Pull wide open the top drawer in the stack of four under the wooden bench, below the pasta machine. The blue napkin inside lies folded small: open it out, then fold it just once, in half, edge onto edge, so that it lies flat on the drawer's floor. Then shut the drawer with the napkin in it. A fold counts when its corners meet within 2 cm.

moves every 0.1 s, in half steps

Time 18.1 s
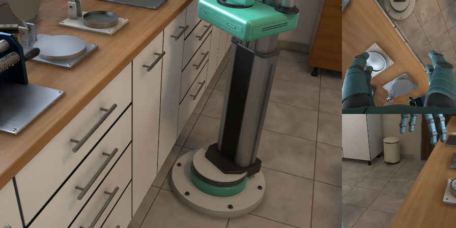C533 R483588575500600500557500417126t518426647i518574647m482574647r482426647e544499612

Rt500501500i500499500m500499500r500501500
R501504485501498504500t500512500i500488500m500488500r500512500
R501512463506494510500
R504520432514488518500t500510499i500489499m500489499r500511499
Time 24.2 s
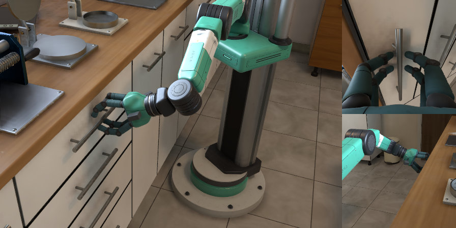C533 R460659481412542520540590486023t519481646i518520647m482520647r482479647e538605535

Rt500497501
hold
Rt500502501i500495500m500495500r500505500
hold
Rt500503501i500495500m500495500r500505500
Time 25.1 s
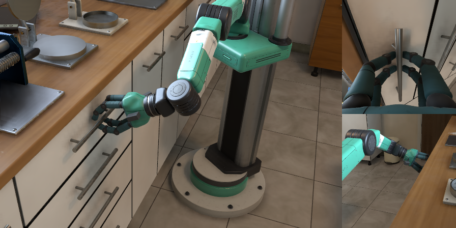C533 R459659481412542520540590486006t519489647i518511647m482511647r482489647e537606535

Rt500505500i500495500m500495500r500505500
Rt500505500i500495500m500494500r500505500
Rt500505500i500495500m500495500r500505500
Rt500507497i500488495m500489495r500512495
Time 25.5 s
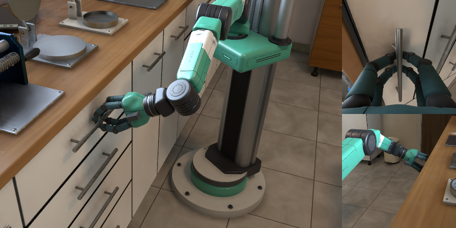C533 R459659481412543520540590486000t519494647i518507647m482507647r482493647e537606535

Rt500518490i500473484m500473484r500527484
Rt500513493i500480489m500480489r500520489
Rt500505497i500491496m500491496r500508496
Rt500502499i500495498m500497498r500502499
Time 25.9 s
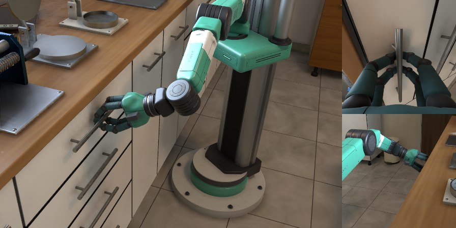C533 R459659481412543520541590486000t519494646i518506647m482504645r482497645e537606535

Rt500502499r500501499
Ri500496498m500499499
R511498496r500500499
R529500491497498497500t500503498m500500499r500499499
R553500482495496491500m500500499r500499499
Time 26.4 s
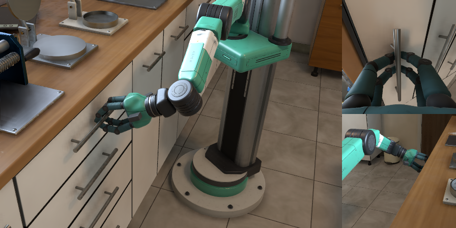C533 R461660481412543520541590486000t519493647i518506647m482505646r482493646e538605535

R575496473491494488500t500508496i500488494m500492495r500511494
R596496465490494485500t500520489i500473483m500475484r500529482
R605498461487494484500t500530480i500460469m500462471r500540469
R613498458486492482500t500530480i500460468m500462470r500538470
